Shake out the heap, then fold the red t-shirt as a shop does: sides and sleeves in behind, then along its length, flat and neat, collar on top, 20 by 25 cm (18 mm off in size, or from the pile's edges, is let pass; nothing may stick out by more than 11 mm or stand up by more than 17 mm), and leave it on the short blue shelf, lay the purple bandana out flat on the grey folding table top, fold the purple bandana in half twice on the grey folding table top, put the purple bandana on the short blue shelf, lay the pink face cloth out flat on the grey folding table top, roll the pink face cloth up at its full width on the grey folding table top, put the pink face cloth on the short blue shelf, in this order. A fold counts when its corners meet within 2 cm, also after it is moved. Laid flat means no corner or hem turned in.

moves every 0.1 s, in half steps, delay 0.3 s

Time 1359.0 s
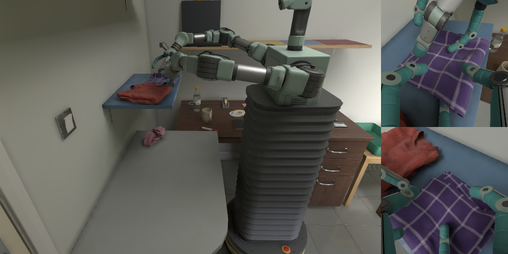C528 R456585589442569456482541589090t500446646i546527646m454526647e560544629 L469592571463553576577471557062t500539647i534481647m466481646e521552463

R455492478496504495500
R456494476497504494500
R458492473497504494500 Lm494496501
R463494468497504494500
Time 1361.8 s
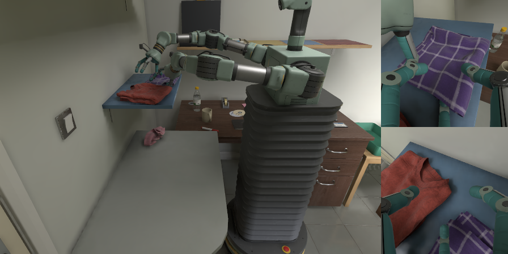C528 R436584565447572455493549587091t500446646i546527646m454527647e538544602 L469592571463553576577471557062t500539647i534481647m466480647e521552463

R494506499502518501500e497492489
R496508498502518501500
R498506499500518500500 Lm495497500
R500510500500516500500
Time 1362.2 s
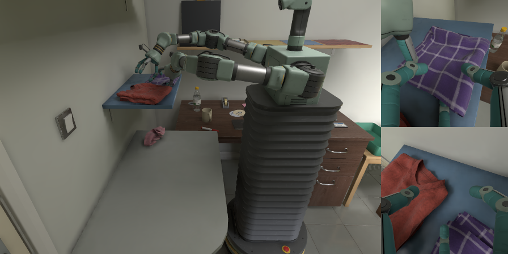C528 R434585566444572459500549587091t500446646i546527646m454527647e538544602 L469592571463553576577471557062t500539647i534481647m466480647e521552463

R503514499
R503516499502506501500
R504516500
R505516498
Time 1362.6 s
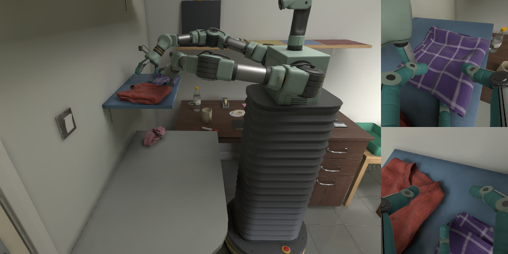C528 R433587567440572465509549587091t500446646i546527646m454527647e538542602 L469592571463553576577471557062t500539647i534481647m466480647e521552463

R505512498
hold
hold
hold
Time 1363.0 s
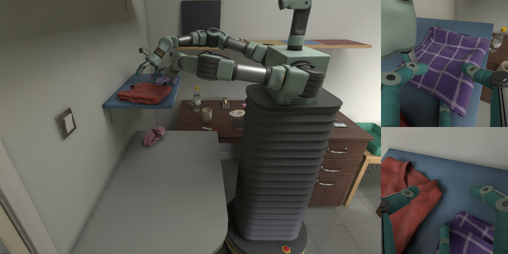C528 R433590567439572467511549587091t500446646i546527646m454527647e539542603 L469592571463553576577471557062t500539647i534481647m466481647e521552463

R504500497
R504502497m499501500
hold
Lm494496501
Rm498502500
hold
Rm497502500 Lm494497500
hold
R501500498m496503500
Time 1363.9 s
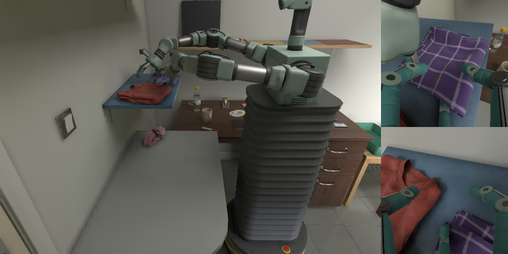C528 R433591567439572467511549587090t500446646i546527646m455526646e539543603 L469592571463553576577471557062t500539647i534481647m466480647e521552463

R498500499
R496498500
R494500499m496504500
R491500500
R491500500
R493498501
R493498501m497504500
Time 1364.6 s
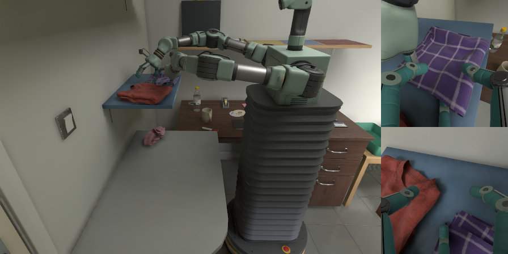C528 R433591568439572467511549587091t500446646i546527646m454526646e538544602 L469592571463553576577471557062t500539647i534481647m466480647e521552463

R493498501m497504501
R491500500m498504501
hold
hold
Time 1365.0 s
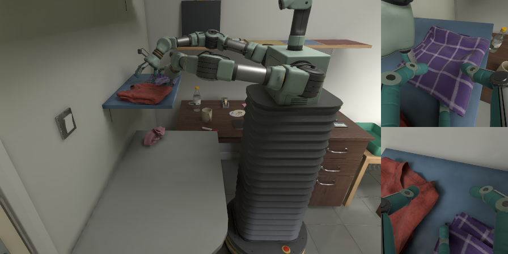C528 R431591568439572467511549587092t500446646i546527646m453526646e537545601 L469592571463553576577471557062t500539647i534481647m466481647e521552463

R501500498
Rm498504500
R501500498
Rm499504500
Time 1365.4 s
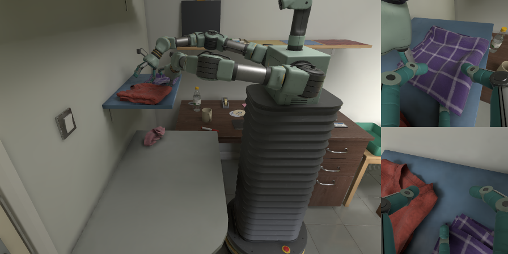C528 R430591568439572467511549587092t500446646i546527646m453527647e536545599 L469592571463553576577471557062t500539647i534481647m466480647e521552463

Lm493497501
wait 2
L503504499498500499500
L503504499496500498500
L502506501493500496500
Rm498502499 L499506502491500495500m494497500
L498506504488500493500
L498508504488500493500
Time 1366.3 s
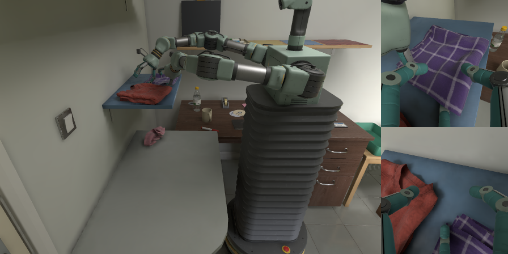C528 R430591568439572467511549587091t500446646i546527646m454528647e536545599 L469592571464555576577472557062t500539647i534481647m466480647e521552463

L500508504488500493500
L500508504488500493500
Rm498502501 L503506504489500494500
L503506504493500496500
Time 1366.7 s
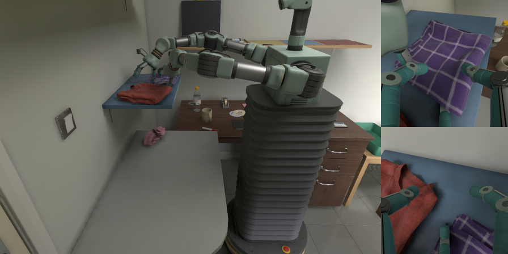C528 R429591568439572467511549587091t500446646i546527646m454527646e536546599 L468592572466560572576473559062t500539647i534481647m466481646e522551467

L504504502496500498500
Lm492495502
hold
Lm491496502
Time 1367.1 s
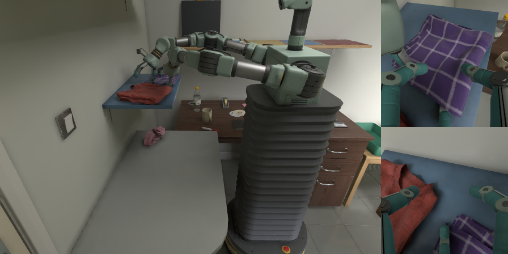C528 R430591568439572467511549587091t500446646i546527646m453527647e536546599 L468593573468566568575474561061t500539647i534481647m468481646e523550472

hold
Lm491496502
hold
Lm490496502
R501500498
R498498499
R496498500
R494498499 Lm490495502
R492500498
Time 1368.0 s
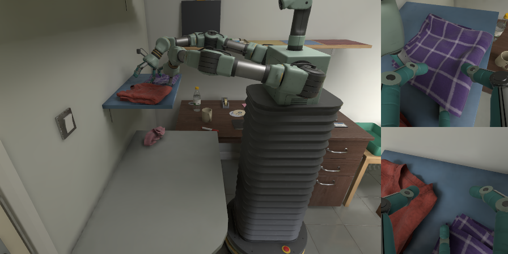C528 R429591568439572467511549587091t500446646i546527646m453527647e536546599 L468593573468567567575475561061t500539647i534481647m467481646e523550472

R492500498 Lm489495502
R494500499
R494498499
R496500500
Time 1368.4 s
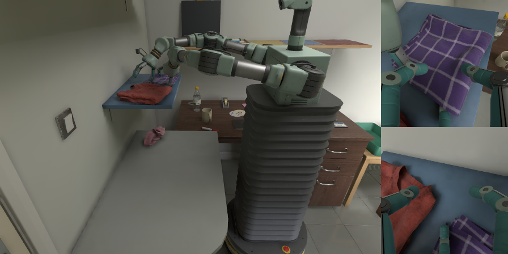C528 R428591569439572467511549587092t500446646i546527646m453527647e535546598 L468593573468567567575475561061t500539647i534481647m467481647e523550472

Lm489495501
hold
Rm499502500
hold
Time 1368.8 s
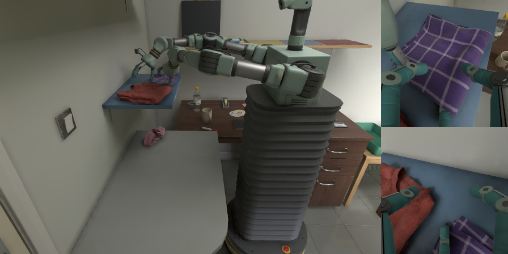C528 R427591569439572467511549587092t500446646i546527646m453527647e533548595 L468593573468567567575475561061t500539647i534481647m467481647e523550472

hold
R503500499498502499500 L503504499502500501500
R503500499496506498500 L501502498501500503500m488495501
R502502501492510498500 L502498496502500505500
R503504504490512497500 L502496496503502506500m489496501
R502504505489514496500 L504494497504502509500
R502504505488514493500 L504494497504502509500
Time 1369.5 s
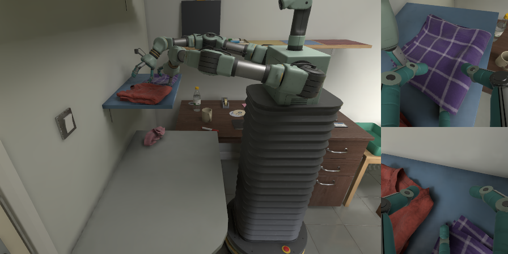C528 R426591569439572467512549586091t500446646i546527646m453527647e533548595 L468593573467566567575475561062t500539647i534481647m466480647e523550472

R502504505488514493500m498503500 L501496498503502511500m493496501
R503504504489512494500 L499498502503502511500m495496500
R503504504490510497500 L496500507501502510500m497497500
R503504504492510498500 L493500512500500512500m498497500
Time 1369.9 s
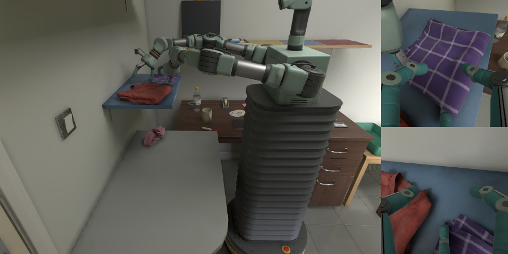C528 R426591571439572467521555581091t500446646i546527646m454526647e533548595 L468591573465564569577478560065t500539647i534481647m461480647e523549471

R503504504492508498500 L494500515500500512500m499498500
R504504502493508496500m497504500 L494502515500500512500m500499500
R503502499495506497500 L494506511502502508500m501500500
Rm496505500 L497512505m502500500
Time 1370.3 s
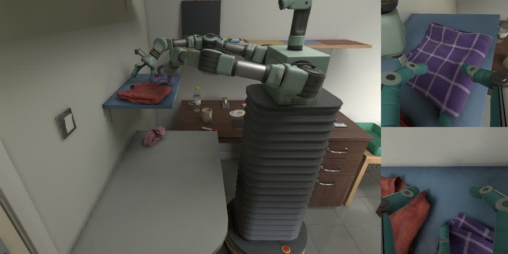C528 R426592572439572467528559576090t500446646i546527646m454526646e533549595 L467591575462561569579482559065t500539647i534481647m461478647e523549471

L500512500501500503500m501501500
L503512499m499500501
R505502496 Lm497500501
Rm496504500
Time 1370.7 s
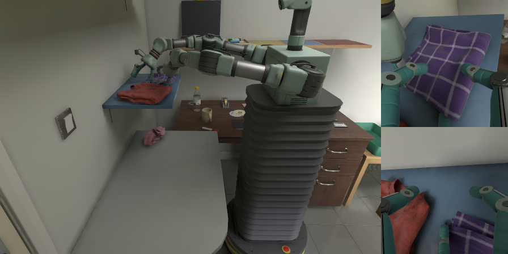C528 R426592573439572467531560573091t500446646i546527646m454526646e533549595 L465592577459559570580485559062t500539647i534481647m466479646e523550474

Lm494499501
Rm495504500 Lm493499501
Lm492499501
Rm495505500
Lm491499501
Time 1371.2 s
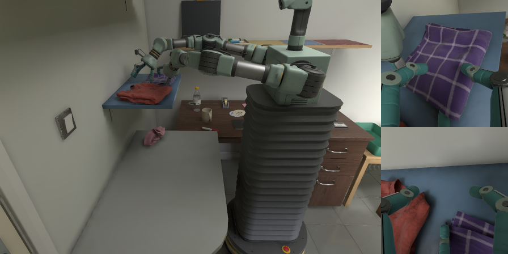C528 R426592573439572467531560573091t500446646i546527646m454527646e533549595 L465593577459559569580487559060t500539647i534481647m470481646e523551474

Rm494505500 Lm490499501
hold
R502500496 Lm489498501
R499500497 Lm489498501
R497500496 Lm488498501
R496500498
Rm495505501 Lm488498501
R497500496m496504501 Lm487498501
R497500496m497504501
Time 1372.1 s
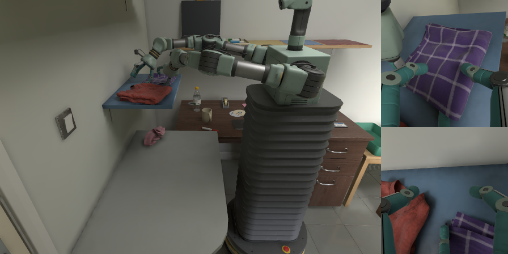C528 R425592573439572467531560573092t500446646i546527646m452527646e532550593 L465593577458559569580487559060t500539647i534481647m469481646e524551474

R497500496m498504500
Rm499503500 Lm487498501
Rm500503500 Lm486498501
Rm501502500
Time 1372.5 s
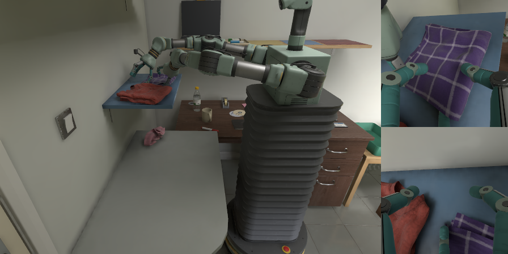C528 R424591573439572466531560573093t500446646i546527646m450528647e531551591 L465593577458559569580487559061t500539647i534481647m468480646e524551474

Lm486498501
Rm501502500 Lm485498501
Rm501502500
hold
Rm501501500
R506500497 L506508497
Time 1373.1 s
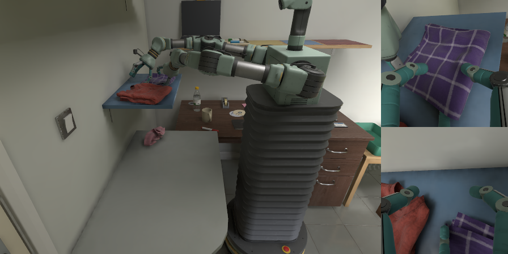C528 R424591573439572466531560573092t500446646i546527646m452528647e531551590 L465593577458559569580487559061t500539647i534481647m468481646e524551474

R510500494m501501500 L510508494m484497502
R513498493 L511506492
R514498492m500501500 L514506492m484497501
R515498490 L514506492m483497501
R513498489m498501500 L515508490
R514496487 L513508489
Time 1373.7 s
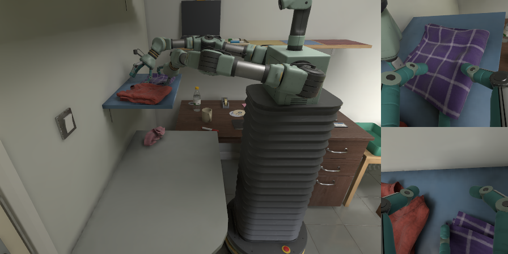C528 R424592573439572467531560573091t500446646i546527646m455527647e531550592 L465593577458559569580487559061t500539647i534481647m468481647e523550473

R513498489m497501500 L513508489
R515498490 L513506489m482497500
R514498492 L513506489
R512498491 L513506489
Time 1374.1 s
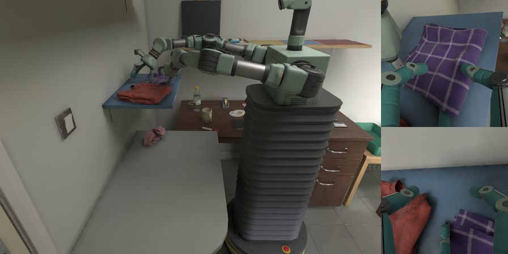C528 R425592572439572467531560574091t500446646i546527646m455527647e533549594 L466593576458559570580487559061t500539647i534481647m468481647e523549472

R512498491m498501500 L513508489501500498500
R512498491 L513508489
R512498491 L513508489m483496501
R512498491 L513506489
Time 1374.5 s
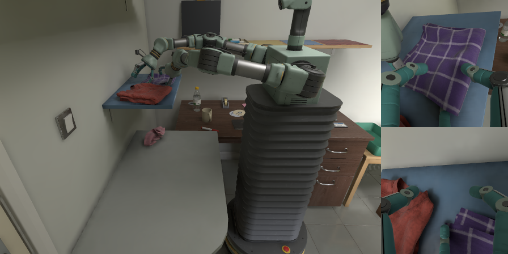C528 R427592570439572467531560573091t500446646i546527646m454527647e534548597 L468593575458559570580487559061t500539647i534481647m467481647e523548470

R512498491m497501500 L513506489
R512498491 L515508490
R513498489 L513508489m483495500
L512508491
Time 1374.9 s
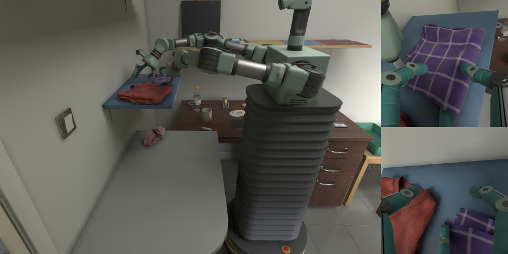C528 R428592569439572467531560574091t500446646i546527646m454527647e535547598 L469593574459558570580487559061t500539647i534481647m467481647e523547468

R508498493
Rm498502500
hold
hold
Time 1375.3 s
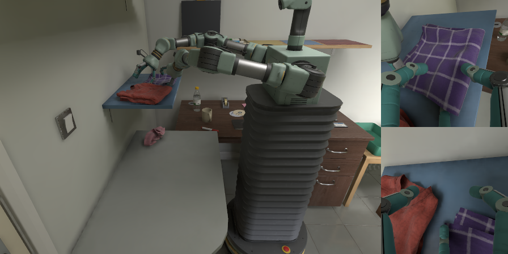C528 R429592568439572467531560574091t500446646i546527646m453526647e536546599 L470593572459558570580487559062t500539647i534481647m466481647e523546467

R504490497
R504478497
R502462501m499502500
R502452505502502501500m501500500
R501454519 Lm483496501
R502464533m501499500
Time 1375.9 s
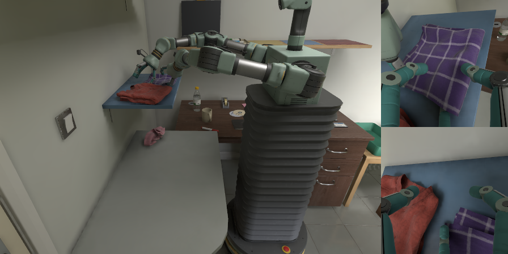C528 R430591568439572467531560573092t500446646i546527646m452527647e536545599 L471592572459558570580487559062t500539647i534481647m466481646e523546467

R502474547m501499500
R504484552
R503490554 Lm484495501
R503492554
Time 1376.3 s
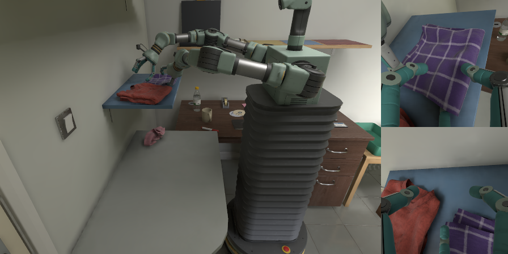C528 R429585570439572468531560574092t500446646i546527646m452528647e536542599 L471592572459558570580487559062t500539647i534481647m466481646e523546467

R503494554
R504496550 Lm484496501
R506498544 L505508496
R505498532
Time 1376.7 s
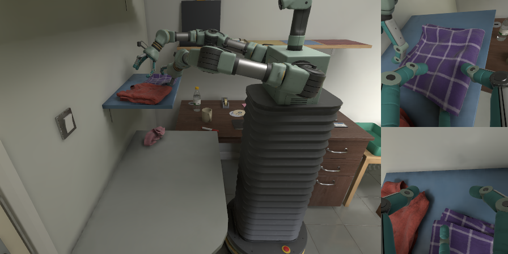C528 R429582580439572468531560574092t500446646i546527646m453527647e536544599 L471592572459558570580487559062t500539647i534481647m466480647e523546467

R507498517
R506498506
hold
hold
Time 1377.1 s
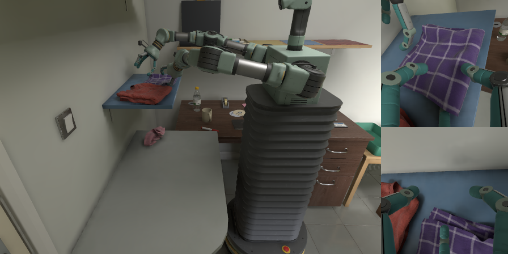C528 R429582589439572468531560574092t500446646i546527646m453527647e535546599 L471592572459558570580487559062t500539647i534481647m466480647e523546467

hold
hold
Lm485496502
R510498494
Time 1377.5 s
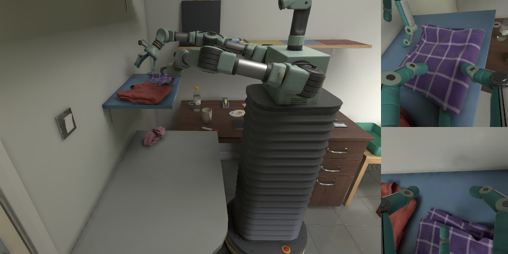C528 R429582590439572468531560574092t500446646i546527646m453527647e535546598 L471592572459558570580487559062t500539647i534481647m466480647e523546467

hold
hold
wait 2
L502504496m485496501
L499500497
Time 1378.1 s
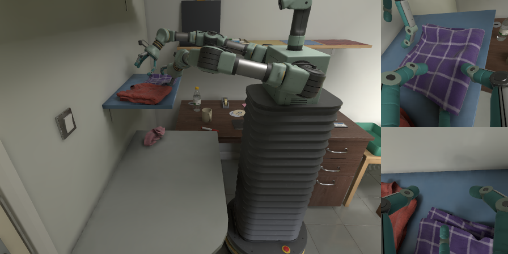C528 R429582590439572468531560574092t500446646i546527646m453527647e535546599 L471592572459558570580487559062t500539647i534481647m466480647e523546467

L493496496502498496500m485496500
L489494496503498495500
L484494496506494494500
L481496494507492492500m490494500
L478498495508490493500m493494501
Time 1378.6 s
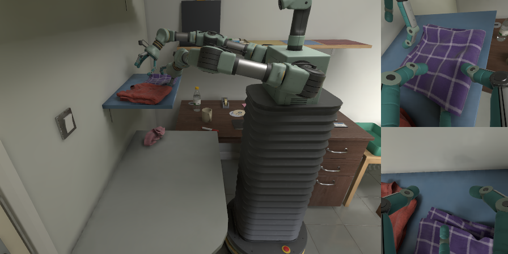C528 R429582590439572468531560574092t500446646i546527646m453527647e535546599 L470592572459559570580486559063t500539647i534481647m464481647e523546467

R507498495 L478500495508488493500m495494501
L479500497508488493500m497495501
L479500497508488493500m498495501
L478498499508490493500m499496500
